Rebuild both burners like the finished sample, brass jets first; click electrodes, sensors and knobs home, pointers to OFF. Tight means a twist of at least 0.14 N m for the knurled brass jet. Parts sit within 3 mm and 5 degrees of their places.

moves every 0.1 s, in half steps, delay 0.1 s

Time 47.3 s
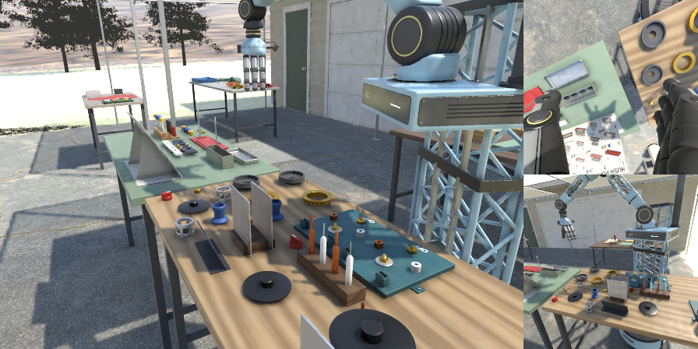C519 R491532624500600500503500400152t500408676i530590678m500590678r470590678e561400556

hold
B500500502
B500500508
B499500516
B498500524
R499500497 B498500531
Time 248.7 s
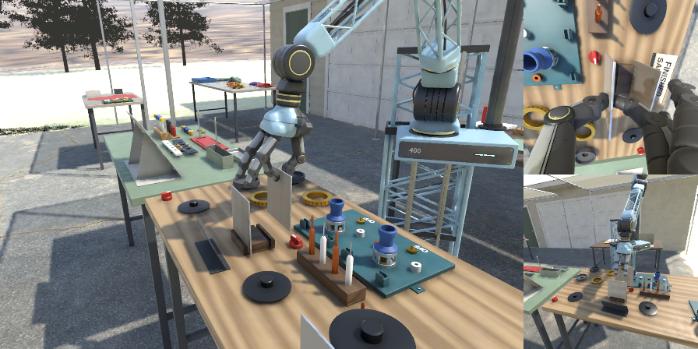C519 R512575465487599495411486457000t500488673i530597676m500507674r470595676e609443503

R601498493504494500500
R585498496504496500500
R558502498
R535504498502498501500
R515508499
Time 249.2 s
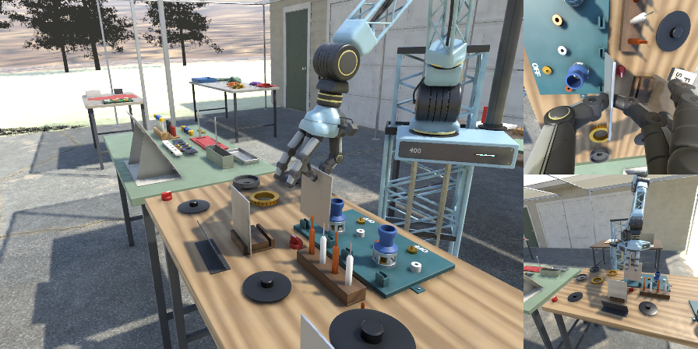C519 R534576464486599498412487454000t500488673i530596676m500507674r470595676e624436507

R504512500501500498500
R501510498
R500504500
hold
hold
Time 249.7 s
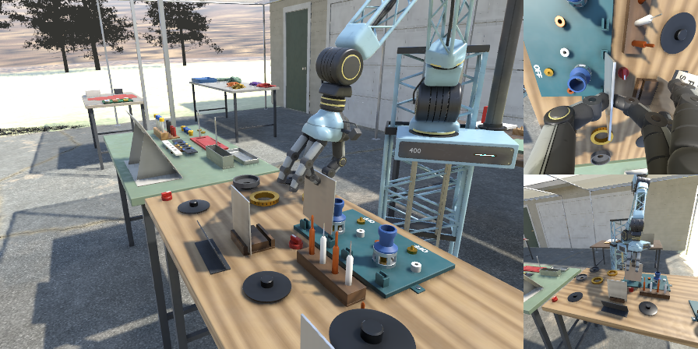C519 R536578464486599499412487454000t500488673i530596676m500507674r470595676e624436507

hold
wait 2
R500502500
R499506502
R499510502502500501500
R499510502
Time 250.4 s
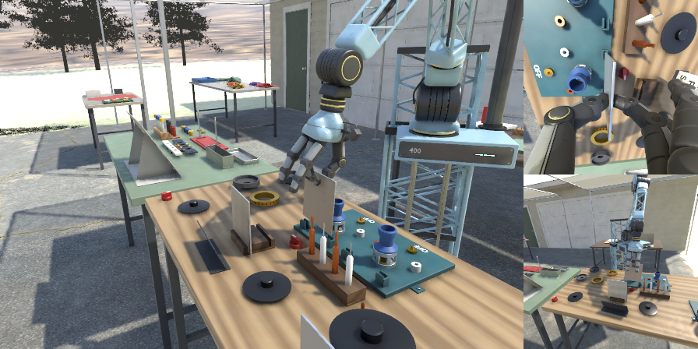C519 R536579464486599499412487453000t500488673i530596676m500507674r470595676e624437506

R500508500
R500508500
R500508500
R503508499
R503504497
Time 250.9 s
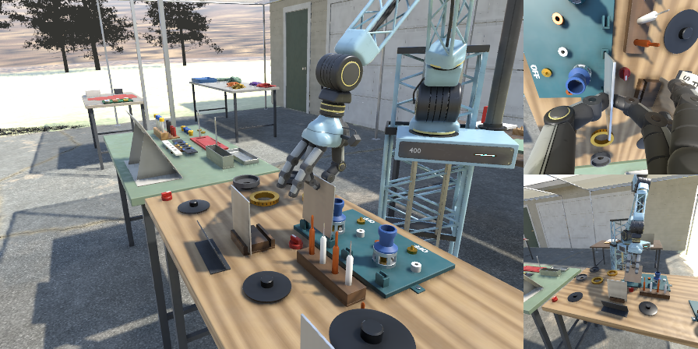C519 R535582464486599500412488453000t500488673i530596676m500507674r470595676e623438504

R501502496
R501504498498500499500
R499506502496500499500
R496506505497500497500
R495508507497500497500
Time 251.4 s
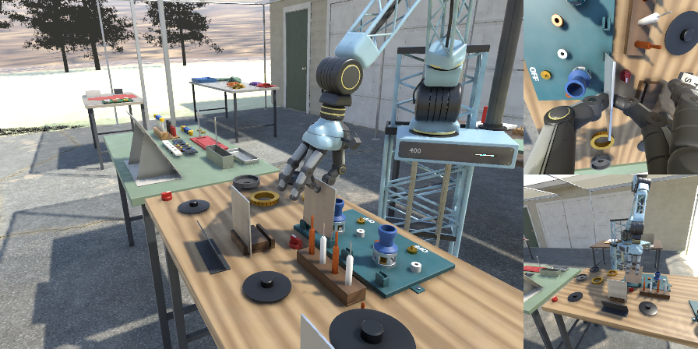C519 R536583464487599498412487454000t500488673i530596676m500507674r470595676e622438504

R496510505496500499500
R498508506496500499500
R498508506496500499500
R497510503
R499510502498500499500
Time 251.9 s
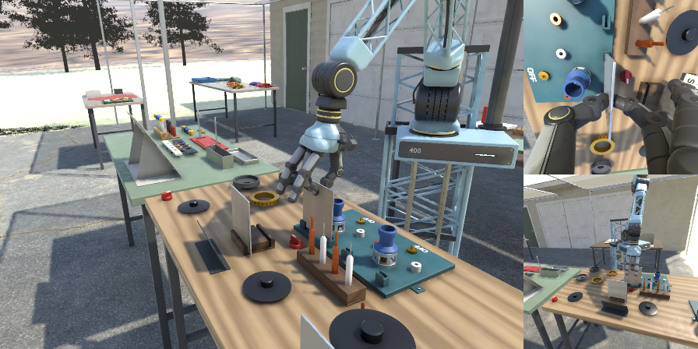C519 R535586465489599495412488454000t500488673i530596676m500507674r470595676e619439505

R500508500
R500508500
R500498500
hold
hold
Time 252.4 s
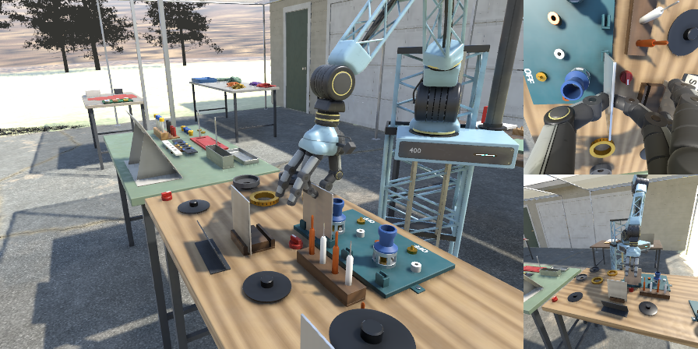C519 R534588465489599494412488454000t500488673i530596676m500508674r470595676e617439505

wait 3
Rt500533479m500452462
R500500500t500517491m500473485
Rt500499500m500499500
Rm500500501
Rm500501500
Rt500500499
Rt500499500m500500499
Rt500497500m500502499
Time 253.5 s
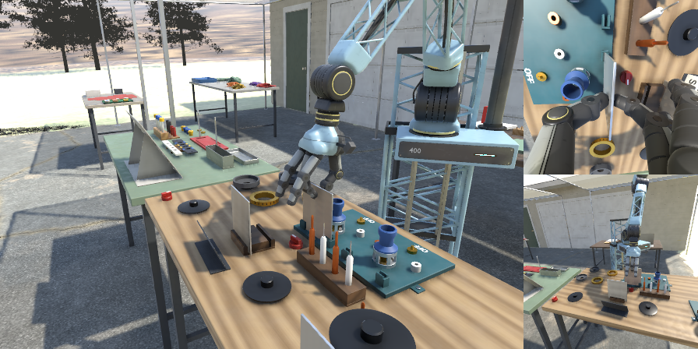C519 R534588465489599494412488454002t500485673i530596676m500510676r470595676e617439505

Rt500497500
hold
Rt500498501i500509495m500504501r500510495
Rt500498502i500516491m500505502r500517491
Rt500497502i500520487m500506502r500517490
Rt500497502i500515490m500505502r500515490
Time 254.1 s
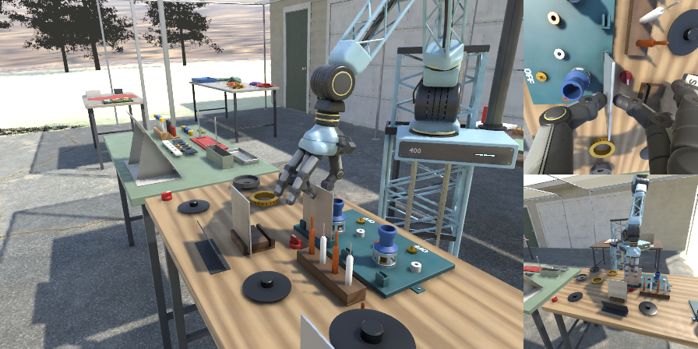C519 R534588465489599495412488454010t500482674i530604672m500514676r470603672e617439505

Ri500512490r500513490
Rt500498501i500508493m500502501r500511491
R502490501t500497500i500504496m500503500
R502472501i500503497m500502500
R496448500i500503497r500502498
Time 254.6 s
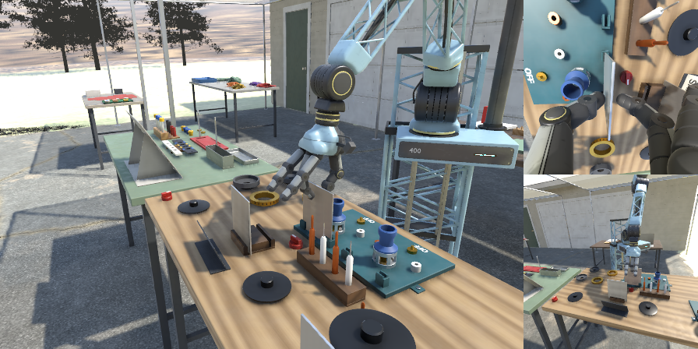C519 R535586465489599495412488454019t500478676i530619662m500520678r470623658e618438506

R487428500
R469436497i500507494
R445460494500502500500
R414486489500504500500
R390496486500504500500
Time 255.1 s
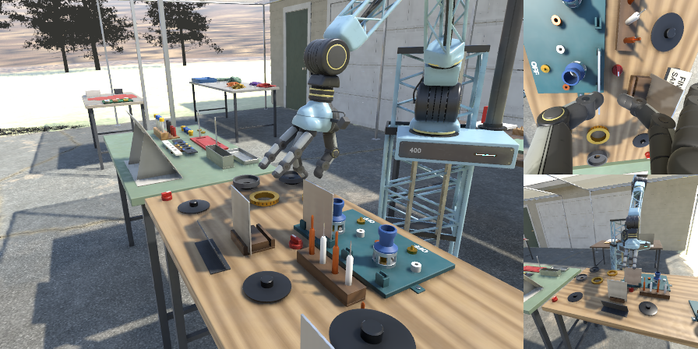C519 R528572465489599494412487454021t500477676i530621660m500521678r470625657e619436510

R377500486500504500500
R375500487499504502500
R383502486497504503500
R397500489497504503500
R422504492
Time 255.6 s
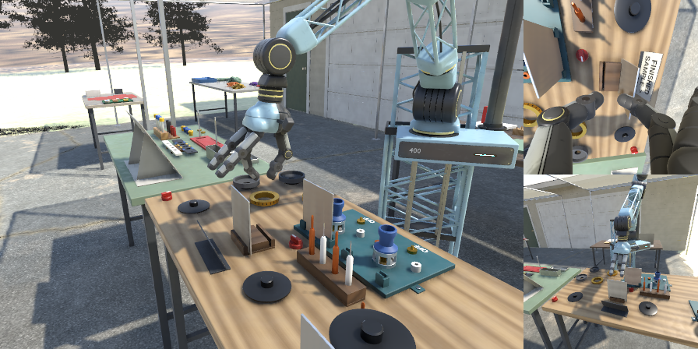C519 R497572461489599495410487458021t500477676i530624657m500521678r470625657e600449500

R449512494499502502500
R475518497
R492522499
R500518500
hold
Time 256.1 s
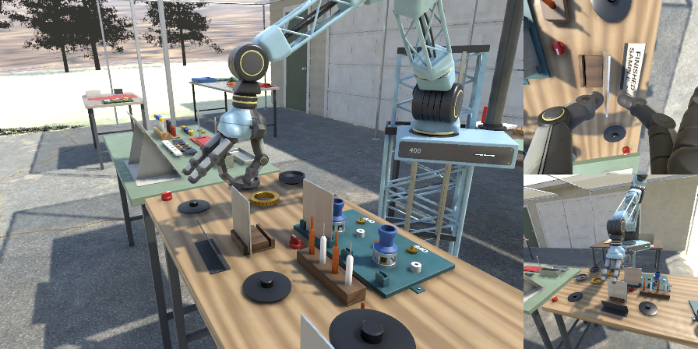C519 R484576460488599495410487459021t500477676i530624657m500521678r470625657e590456497

hold
R501498498
R504492489
R508486478
R511490472
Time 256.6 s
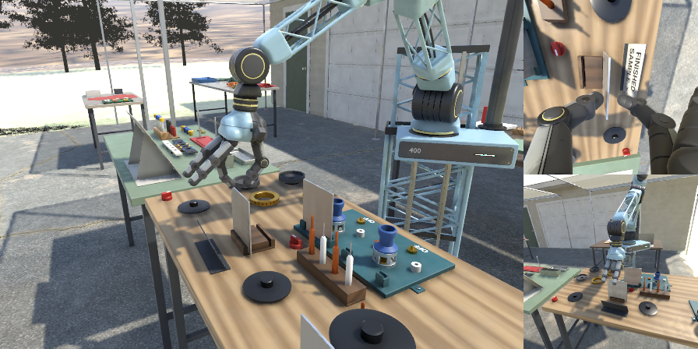C519 R484576459488599494410486459021t500477676i530624657m500521678r470625657e591456497

R510502474
R504510484
R502512494e502506490
R500508500e502504494
Re501502498
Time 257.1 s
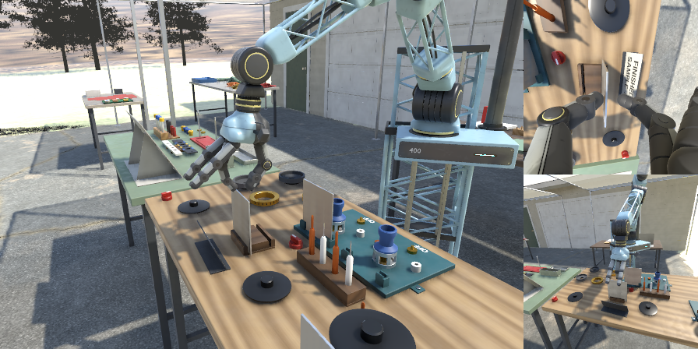C519 R486576454488599495410486459021t500477676i530624657m500521678r470625657e592457494

hold
hold
R496492511
R491484524
R491488531
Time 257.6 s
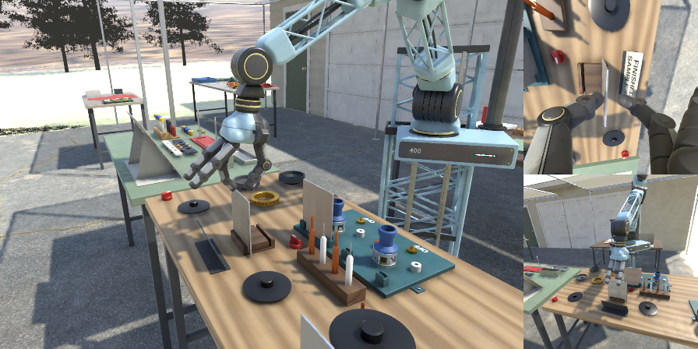C519 R485576456487599494410486459021t500477676i530624657m500521678r470625657e592457494

R492498527
R494508515
R498512506
R500508500
hold
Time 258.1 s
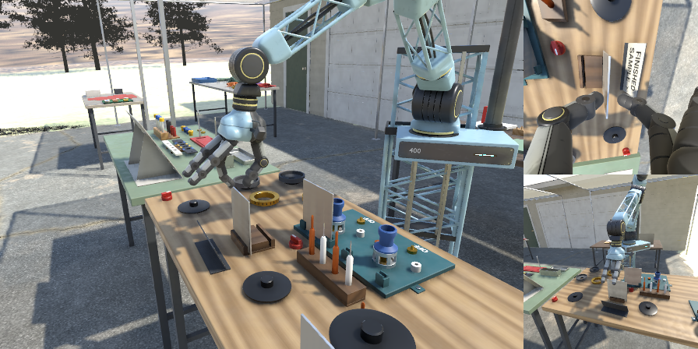C519 R484577460488599494410486459021t500477676i530624657m500521678r470625657e591456497

hold
R500500500
hold
hold
R500500500
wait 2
R495496492
R489492479
R481492459
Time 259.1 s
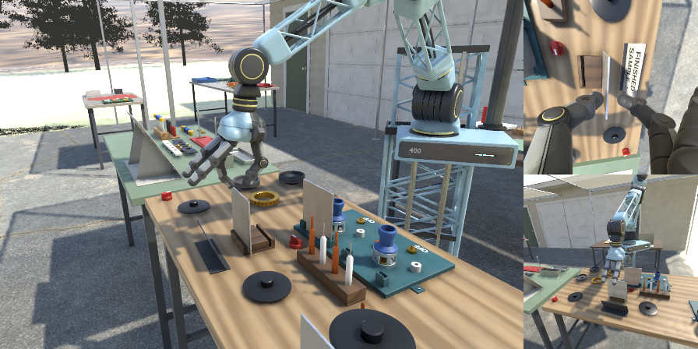C519 R483576460487599494410486459021t500477676i530624657m500521678r470625657e590457496

R473492441
R469496435
R471502442
R479506460
R488508476
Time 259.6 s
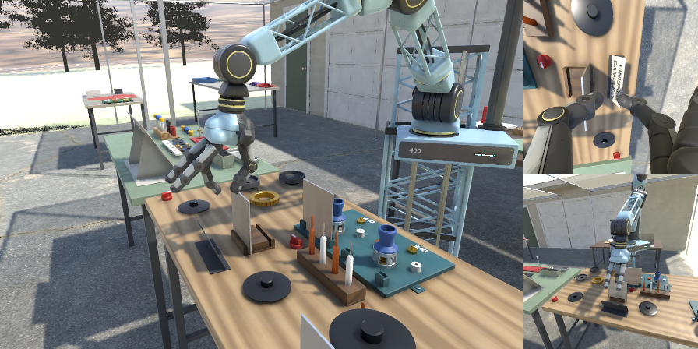C519 R476575445488599495410487459021t500477676i530624657m500521678r470625657e585466490

R497508490
R499506497497500501500
R500504500
hold
hold
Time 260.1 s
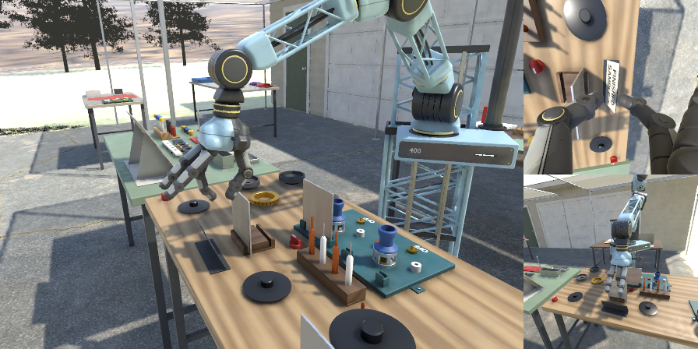C519 R474577442488599494410486460021t500477676i530624657m500521678r470625657e583469488

R505496510
R512492524
R522486543
R530486556
R532490563
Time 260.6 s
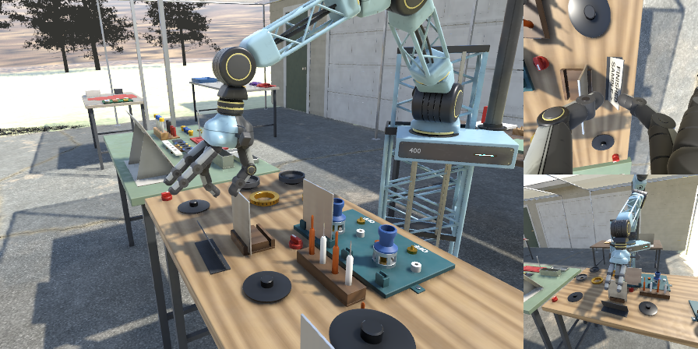C519 R477576447487599494410486460021t500477676i530624657m500521678r470625657e586464491

R531498561e526464523
R522506543
R513510522
R505510510
R500508504
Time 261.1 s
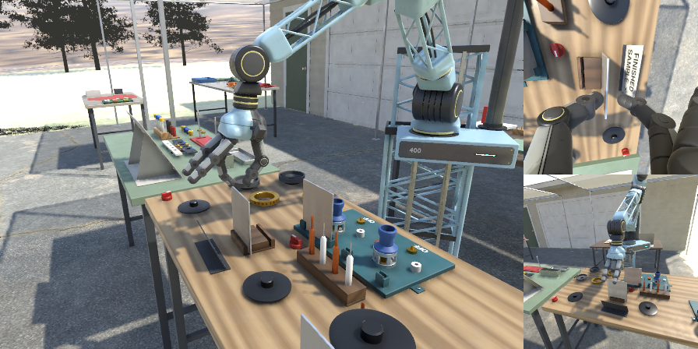C519 R484576460487599493410486460021t500477676i530624657m500521678r470625657e591456497

hold
hold
R500500500
hold
hold
R500506500
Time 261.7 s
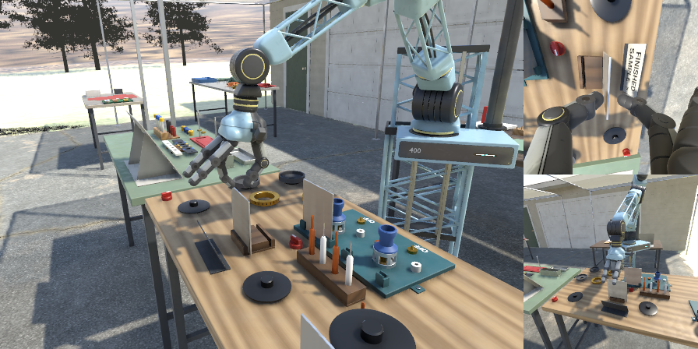C519 R484577460487599494410486460021t500477676i530624657m500521678r470625657e591456497

R500512500
R500526500
R499536502t500501500m500499500
R499542502t500504500m500496500
R502540501
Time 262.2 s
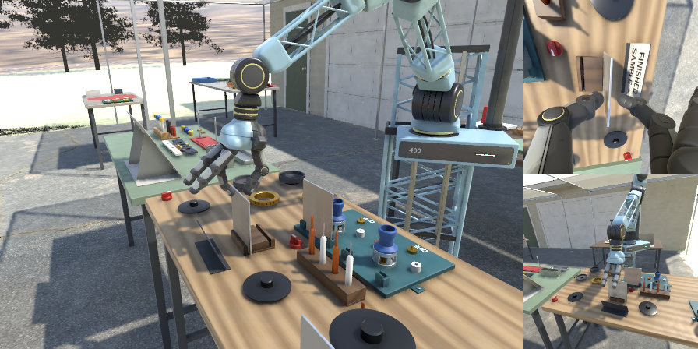C519 R484583460487599494410486459020t500477676i530624657m500520678r470625657e589458496

R503530499t500503499m500495499r500500501
R500516500t500516494i500497502m500476490r500496504
R500506500t500501500i500500499m500499500r500500501
R500502500t500510496i500499501m500486494r500496503
Rt500502500i500504496m500497500r500501499
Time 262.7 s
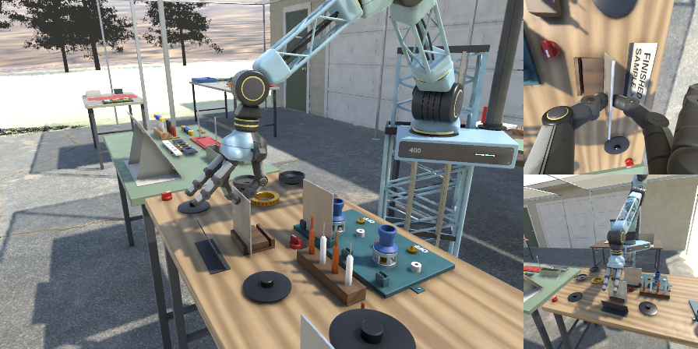C519 R484589460487599494410486460002t500484674i530620662m500510675r470624658e587461494

Rt500518492i500502498m500472485r500498501
Rt500531482i500497502m500456467r500498501
Rt500536477i500494505m500451459r500494504
Rt500536477i500494504m500450459r500495504
Ri500496503r500497502
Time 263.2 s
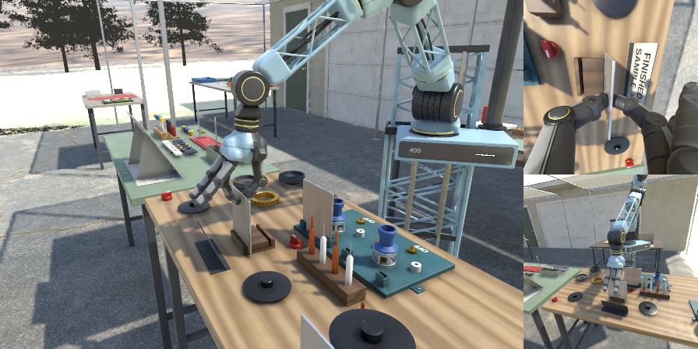C519 R484589460488599494410486460000t500487673i530613667m500507674r470611668e587461494

Ri500496502r500499501
Ri500494504
Ri500496503r500497502
R500496500i500494503r500498501
R500484500i500498501
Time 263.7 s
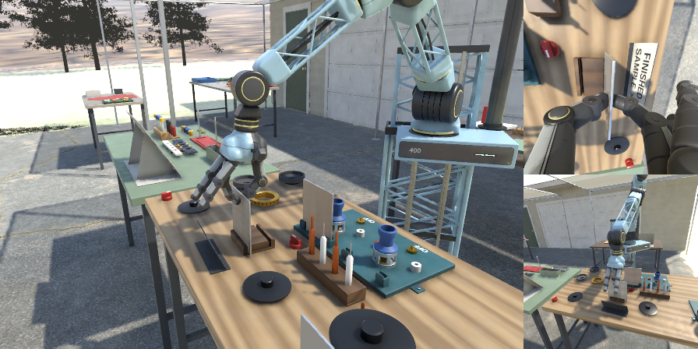C519 R484589460487599494410486460000t500487673i530607671m500507674r470608670e587461494

R500464500r500499501
R503436499i500497502r500496502
R508410497
R523398490i500497501r500499501
R541396481502498501500r500497501
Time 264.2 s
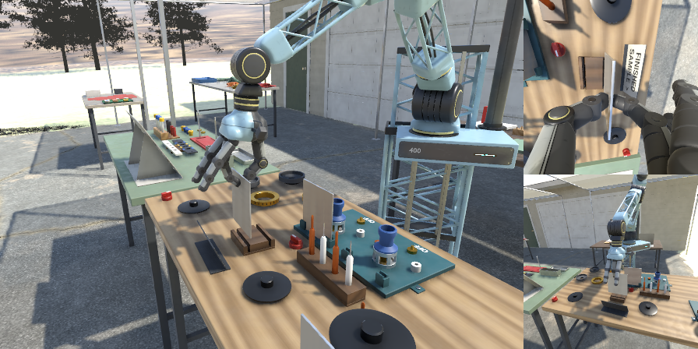C519 R485573460487599494410486460000t500487673i530602674m500507674r470603673e591456497

R566402467r500498501
R587412456503498499500t500535478i500497501r500502498
R602438451503498499500i500495502
R608464447504498500500
R610486445504498500500i500496502e571478499
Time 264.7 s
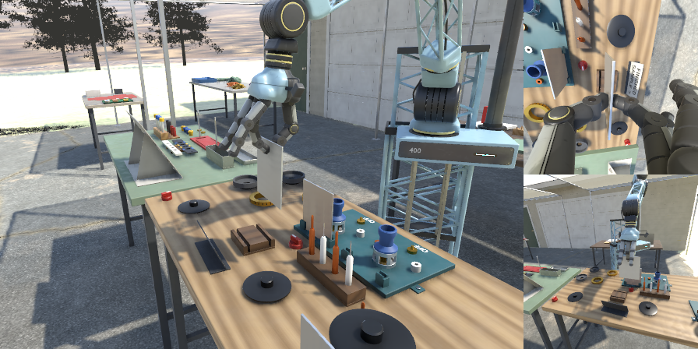C519 R506552449487599495410486458000t500487673i530597675m500507674r470600675e609443502

R610496445503496499500e565482497
R610506445
R608512447503498499500
R608530447503498499500
R605550448502496501500
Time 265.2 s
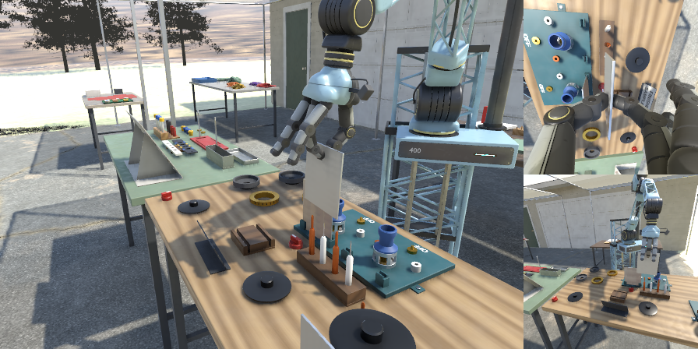C519 R536553434487599497411487455000t500487673i530594676m500507674r470601675e627438502

R593570456
R578580463503498499500
R552580475
R531568486
R512546496
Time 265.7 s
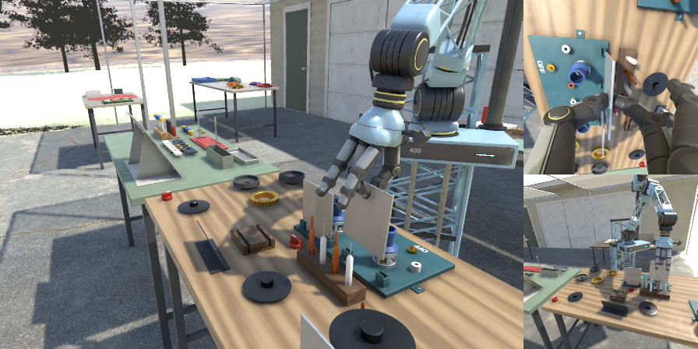C519 R557574424487599499412488454000t500487673i530594677m500507674r470601675e634442492

R503526499
R499512502
R499502502
hold
hold
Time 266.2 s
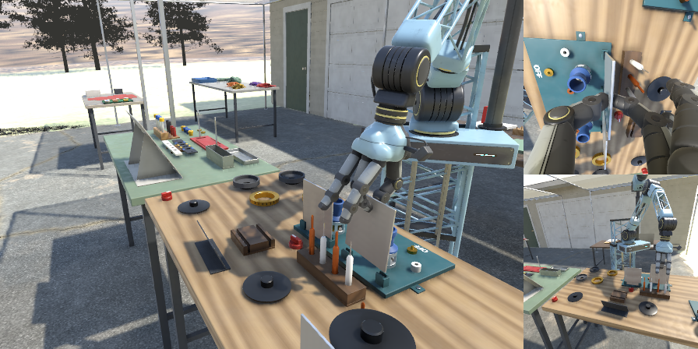C519 R557578423487599498412488454000t500487673i530594677m500507674r470601675e634443491

hold
R497502501
R497506501501500498500m500450458
R499508502
R500508500
R500506500
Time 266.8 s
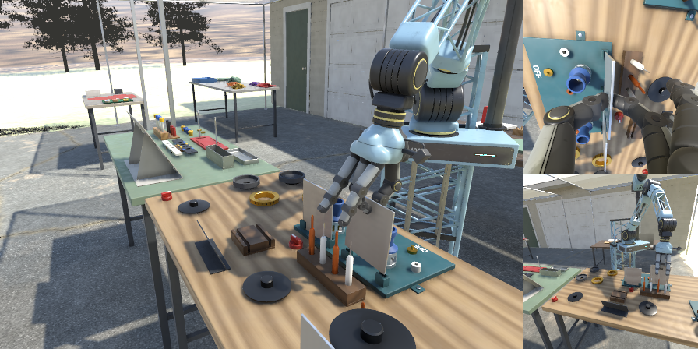C519 R557580424488599498412488454000t500487673i530594677m500507674r470601675e633444490

R500508500
R500508500
R502506501
R503504499
R501504496
